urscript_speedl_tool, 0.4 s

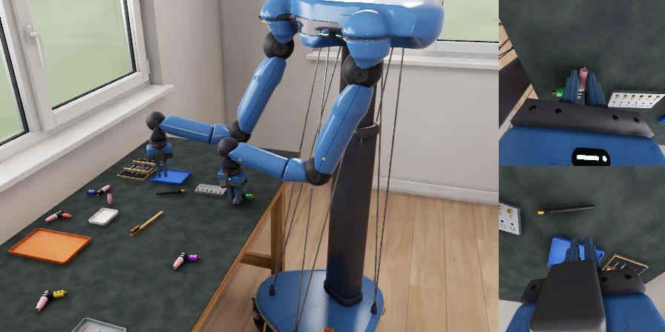R -372 831 1649, 0 100 -1, -97 0 -23, 14. L -75 867 1499, 7 99 14, -89 0 45, 18. Base. Camera 897, -1 44 90, 100 3 0

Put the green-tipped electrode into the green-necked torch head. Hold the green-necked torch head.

speedl(in_tool([-0.282, 0.039, 0.002, 0.00, -0.01, 0.70]), a=5) # right
rq_move(218) # right
speedl(in_tool([0.004, 0.001, 0.032, 0.01, -0.02, 0.01]), a=5) # left
rq_move(153) # left
set_base([0.000, 0.000, 0.000])
